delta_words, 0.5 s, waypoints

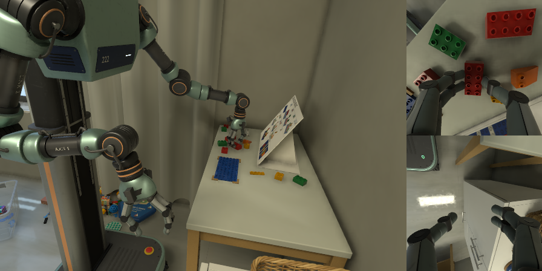R -102 464 464, 32 94 -15, 94 -33 -7, 62, tips 0 -40 146, 12 39 147, -12 39 147. L 208 545 1167, 0 100 0, 80 0 60, 26, tips 0 20 145, 12 -23 146, -12 -22 146. Base. Camera 569, 2 40 92, 100 -6 0

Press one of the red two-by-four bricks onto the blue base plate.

R right 0 tipaway 0t500500500i500500500m500500500 L left 9 up 50 near 28 tipaway 1 ccw 20 tipright 8 close 15t500476489i500520493m500520493 B499501500
